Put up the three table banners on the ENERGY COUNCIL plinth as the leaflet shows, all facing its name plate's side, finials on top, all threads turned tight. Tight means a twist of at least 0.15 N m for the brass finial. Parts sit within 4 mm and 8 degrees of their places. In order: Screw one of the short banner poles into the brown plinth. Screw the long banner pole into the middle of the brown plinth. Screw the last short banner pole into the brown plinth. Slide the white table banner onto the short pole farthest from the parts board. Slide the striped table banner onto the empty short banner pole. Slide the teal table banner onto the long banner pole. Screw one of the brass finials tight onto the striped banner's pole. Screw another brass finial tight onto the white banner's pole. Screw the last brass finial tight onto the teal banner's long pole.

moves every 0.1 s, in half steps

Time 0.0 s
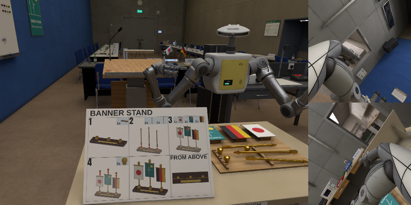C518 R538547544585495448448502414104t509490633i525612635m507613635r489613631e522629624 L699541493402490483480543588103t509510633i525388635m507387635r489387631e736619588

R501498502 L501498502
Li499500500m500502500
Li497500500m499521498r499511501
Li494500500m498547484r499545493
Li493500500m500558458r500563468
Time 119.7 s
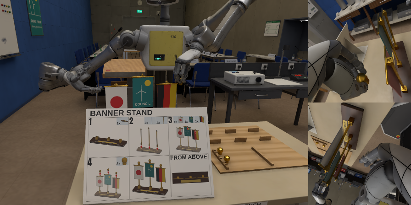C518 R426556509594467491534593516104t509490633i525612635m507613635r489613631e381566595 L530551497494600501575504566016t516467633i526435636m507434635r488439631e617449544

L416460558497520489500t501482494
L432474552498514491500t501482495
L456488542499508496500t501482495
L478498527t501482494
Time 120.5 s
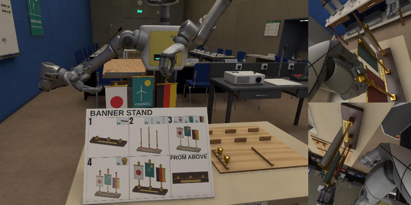C518 R426556509594467491534593516104t509490633i525612635m507613635r489613631e381566594 L517547507500600500581500559016t516467634i526435636m507434635r488439631e601439545

Lt501482494
Lt501482494
L505498503t501482494
Lt501482494
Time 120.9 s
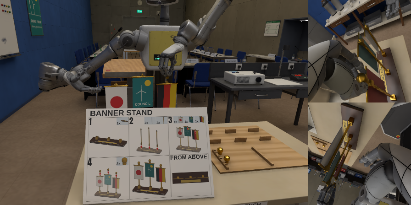C518 R426556509594467491534593516104t509490633i525612635m507613635r489613631e381566594 L517547507500600500581500559016t516467634i526435636m507434635r488439631e601439545

Lt501482494i497513495
Lt501482494
Lt501482494
Lt501482494
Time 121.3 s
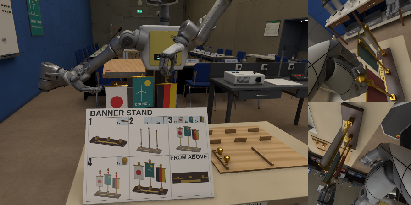C518 R426556509594467491534593516104t509490633i525612635m507613635r489613631e381566594 L517547507500600500581500559016t516467634i525435635m507435635r488439631e601439545

L498504499t501482494
L497510497t501481494
L499512498t501481494
L499510502t501481494
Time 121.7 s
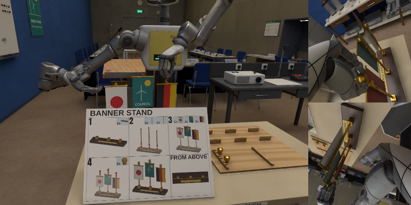C518 R426556509594467491534593516104t509490633i525612635m507613635r489613631e381566594 L517549506500600500581500559016t516467634i525435635m507435635r488439631e600441543

L501506504t501481494
L501504504t501482494
L501504502t501482494
L501506502t501481494
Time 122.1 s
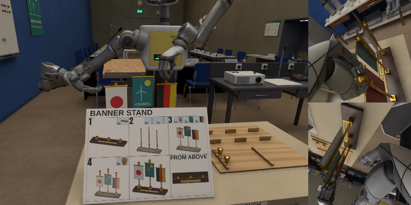C518 R426556510594467491534593516104t509490633i525612635m507613635r489613631e381566594 L516550506500600500581500559016t516468633i525435635m506435635r488439631e601442542

L503508503t501481494
L503508503t501481495i499512496
Lt501482495
L501506502t501482495
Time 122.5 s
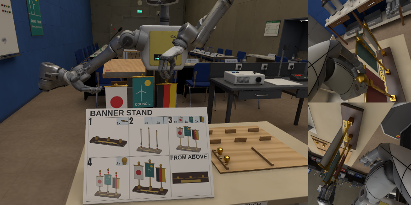C518 R426556510594467491534593516104t509490633i525612635m507613635r489613631e381566594 L516550507500600500581501559016t516468634i525435635m507435635r488439631e601442542

L501502502t501481494
L503496503t501481494
L503492503t501481494
L502488501t501481494
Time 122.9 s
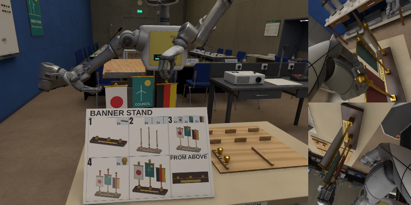C518 R426556509594467491534593516104t509490633i525612635m507613635r489613631e381566594 L516549506500600500581500559016t516467634i526435635m507435635r488439631e601442543

L501488502t501481494
Lt501481494
L501498502t501481494
Lt501481494
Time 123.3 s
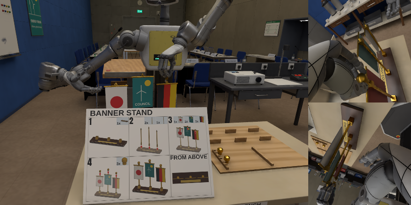C518 R426556509594467491534593516104t509490633i525612635m507613635r489613631e381566594 L516548506500600500581500559016t516468634i526435635m507435635r488439631e600441543

Lt501481494
Lt501481494
Lt501481494
L503500505t501481494
L503502505501500498500t501481494
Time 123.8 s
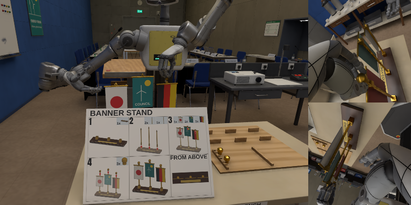C518 R426556509594467491534593516104t509490633i525612635m507613635r489613631e381566594 L516549506500600500581500559016t516468634i526435635m507435635r488439631e600441543

L503504505t501481494
L503506503t501481494e491502494
L503506503t501481494e496506493
L501506502t501481494e496508493
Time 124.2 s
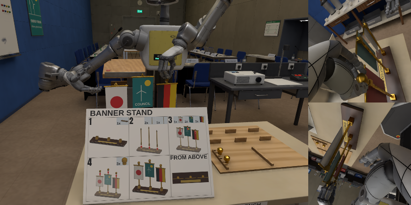C518 R426556509594467491534593516104t509490633i525612635m507613635r489613631e381566595 L517550507501600500581499559016t516468634i526435635m507435635r488439631e599441543

L501506502t501481494e498508493
L501504502t501481494e498506493
L503504503t501481494e498506493
Lt501481494e497506495
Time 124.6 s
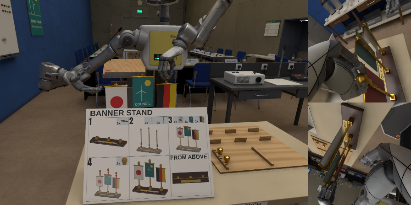C518 R426556509594467491534593516104t509490633i525612635m507613635r489613631e381566595 L516551507500600500581500559016t516468634i526435635m507435635r488439631e599442542

Lt501481494
L501500502t501481494
L501494502t501481494
L501490502t501481494
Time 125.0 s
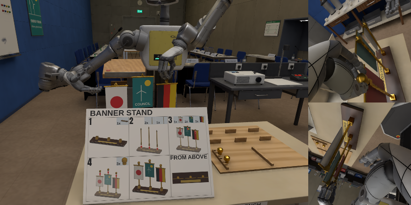C518 R426556509594467491534593516104t509490633i525612635m507613635r489613631e381566594 L516550506501600500581499559016t516468634i526435635m507435635r488439631e599441542

L502484501t501481494
L502484501t501481494
Lt501481494
Lt501481494
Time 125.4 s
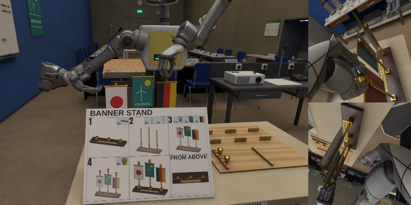C518 R426556509594467491534593516104t509490633i525612635m507613635r489613631e381566595 L516549506500600500581499559016t516468634i526435635m507435635r488439631e599440544

Lt501481494
Lt501481494
L503498503500512500500t501481494
L503500505500534500500t501481494
L503500503500562500500t501481494
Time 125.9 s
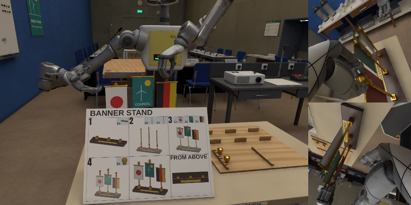C518 R426556509594467491534593516104t509490633i525612635m507613635r489613631e381566595 L516549507501600500590499545016t516468634i526435635m507435635r488439631e601441543

L503502503500588500500t501481494
L503504503500604500500t501481494e507556458
L503506503502612501500t501481494
L505506503502612501500t501481494
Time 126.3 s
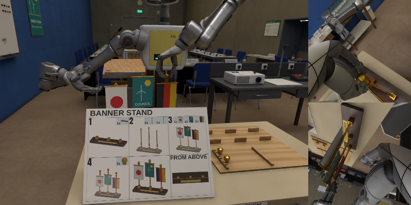C518 R426556509594467491534593516104t509490633i525612635m507613635r489613631e381566595 L517550506500600499596499471016t516468634i526435635m507435635r488439631e602451536

L503506503502612501500t501481494e438550454
L501504504502612499500t501481494i497512495
L498504506501612498500t501481494
L501502504501612498500t501481494
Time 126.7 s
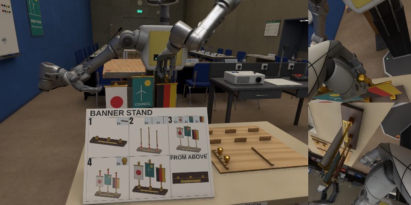C518 R425556509594467491534593516104t509490633i525612635m507613635r489613631e381566595 L517551507499600499544500410016t516468634i524435635m506435635r488439631e589460527

L501502504501612498500t501481495e398530479
L499502504501610496500t501481495
L499502504499612496500t501481494
L499502504499612498500t501481494e412502505
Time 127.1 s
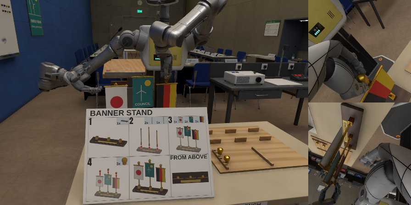C518 R426556509594467491534593516104t509490633i525612635m507613635r489613631e381566595 L517551507499600500466499406016t516468634i524435635m506435635r488439631e571464525

L499502504501612498500t501481494m500506498
L501502504501614498500t501481494
L500502506499614498500t501481494
L501502504499612498500t501481494e462464527
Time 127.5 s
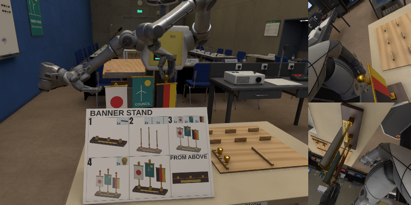C518 R426556509594467491534593516104t509490633i525612635m507613635r489613631e381566595 L517551507499600500408499461016t516468634i524435635m506435635r488439631e560460528

L501502504499612498500t501481494
L500502506499612498500t501481494
L501502504500612500500t501481494
L503502505500600500500t501481494e518464519
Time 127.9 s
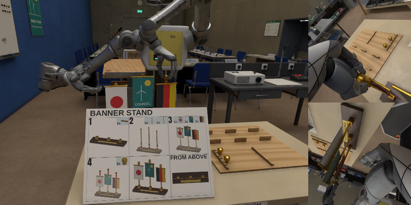C518 R425556509594466491535593516104t509490633i525612635m507613635r489613631e381566594 L516551507500600500408500539016t516468634i524435635m506435635r488439631e559451533

L503502505500578500500t501481494
L501502504500552500500t500490498i500506499m500503499
L501502504500526500500t500501500i500501500m500501500
L501502504500512500500i500499500m500499500r500499500
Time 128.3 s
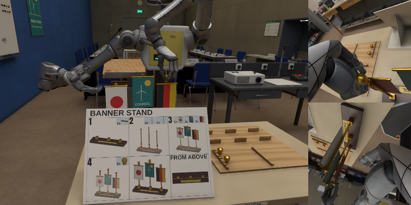C518 R426556509594467491534593516104t509490633i525612635m507613635r489613631e381566594 L517551507500600500425500566018t515469634i525434635m506435635r488439631e563447535

L501502504500506500500
L501500504500492500500t500500499i500499500m500498500r500498500
L501496504500468500500t500501500i500499500r500498500
L501496502500438500500t499504500i499495500m500494500r500494500
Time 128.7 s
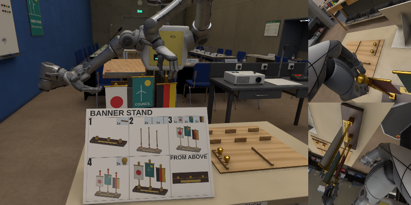C518 R426556509594467491534593516104t509490633i525612635m507613635r489613631e381566595 L516551508500600500416500555022t515470634i525432635m506432635r488437631e562448535

L502498501500410500500t499505500i500493500m500493500r500490500
L502500501498392499500t499503500r500489500e468544479
L502500501500388500500
L501498502500388500500t500499500
